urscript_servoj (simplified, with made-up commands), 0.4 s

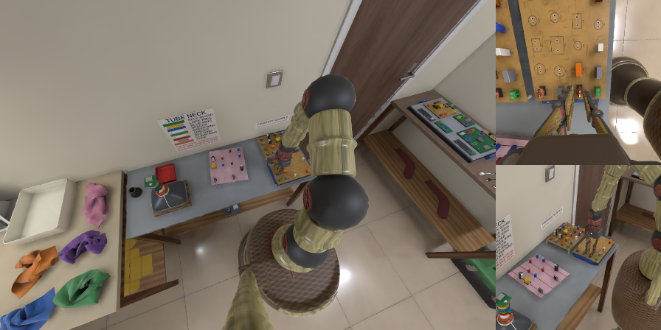R joints 16 17 45 101 0 16 68, 457 -119 74, 0 0 -100, -99 -11 0, 21. Torso joints 268. Camera 42 175 1002, 47 -11 -88, -22 -97 0
servoj([0.2718, 0.3009, 0.7898, 1.7701, -0.0050, 0.2770, 1.1947])
rq_move(215)
set_torso([0.268])

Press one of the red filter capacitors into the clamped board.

servoj([0.1268, 0.2870, 0.7479, 1.7523, -0.0048, 0.3551, 1.0431])
rq_move(202)
